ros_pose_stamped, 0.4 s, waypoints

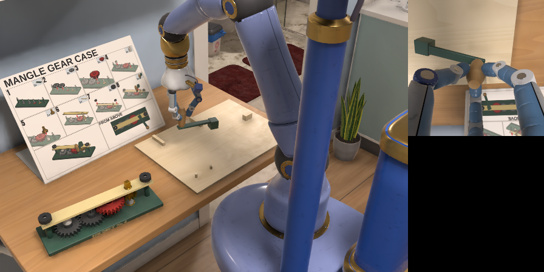R 486 -17 144, -3 -3 -100, 56 83 -4, 19, tips 0 -18 146, 14 9 146, -16 8 146. Base. Camera -393 658 843, 62 -53 -58, -66 -75 -1
pose: {position: {x: 0.4857, y: -0.0174, z: 0.1439}, orientation: {x: -0.294, y: -0.956, z: 0.018, w: 0.008}}
gripper: {position: 0.0189}
thumb: {thumb_x: 0.0000, thumb_y: -0.0178, thumb_z: 0.1461}
index: {index_x: 0.0144, index_y: 0.0086, index_z: 0.1459}
middle: {middle_x: -0.0157, middle_y: 0.0083, middle_z: 0.1456}
base: {forward: 0.0000, left: 0.0000, turn_left: 0.000}

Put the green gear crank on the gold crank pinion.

pose: {position: {x: 0.3715, y: 0.1696, z: 0.1636}, orientation: {x: 0.387, y: -0.921, z: 0.038, w: -0.010}}
gripper: {position: 0.0040}
thumb: {thumb_x: 0.0000, thumb_y: 0.0029, thumb_z: 0.1345}
index: {index_x: -0.0114, index_y: -0.0071, index_z: 0.1284}
middle: {middle_x: 0.0091, middle_y: -0.0040, middle_z: 0.1306}
